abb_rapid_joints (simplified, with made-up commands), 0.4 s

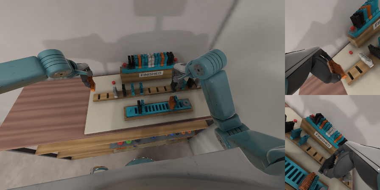R joints 26 21 -13 128 16 -104 24, 464 -226 961, 1 0 -100, 100 0 1, 29, tips 15 17 124, 16 76 125, 6 45 63. L joints 86 47 -92 107 46 -67 70, 546 198 951, 0 0 -100, -100 0 0, 29, tips 15 -17 124, 15 -76 125, 6 -45 63. Torso joints 325. Base. Camera 133 -11 1369, 56 -9 -82, -15 -99 0
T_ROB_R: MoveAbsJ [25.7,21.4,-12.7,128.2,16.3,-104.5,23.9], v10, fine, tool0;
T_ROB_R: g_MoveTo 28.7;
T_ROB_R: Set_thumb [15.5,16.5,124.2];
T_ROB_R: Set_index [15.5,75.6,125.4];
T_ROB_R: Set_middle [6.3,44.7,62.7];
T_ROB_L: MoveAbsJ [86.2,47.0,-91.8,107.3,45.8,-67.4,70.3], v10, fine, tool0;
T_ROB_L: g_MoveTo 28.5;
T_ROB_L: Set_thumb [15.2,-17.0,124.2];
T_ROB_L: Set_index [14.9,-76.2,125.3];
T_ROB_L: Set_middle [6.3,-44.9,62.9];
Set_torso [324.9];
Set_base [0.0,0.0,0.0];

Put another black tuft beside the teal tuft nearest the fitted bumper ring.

T_ROB_R: MoveAbsJ [13.2,25.8,-5.4,136.7,19.4,-101.7,23.2], v200, fine, tool0;
T_ROB_R: g_MoveTo 13.6;
T_ROB_R: Set_thumb [16.8,32.9,121.4];
T_ROB_R: Set_index [17.1,59.8,122.2];
T_ROB_R: Set_middle [6.3,44.2,63.4];
T_ROB_L: g_MoveTo 13.0;
T_ROB_L: Set_thumb [16.2,-32.7,121.3];
T_ROB_L: Set_index [16.9,-60.4,122.4];
T_ROB_L: Set_middle [6.3,-44.9,62.8];
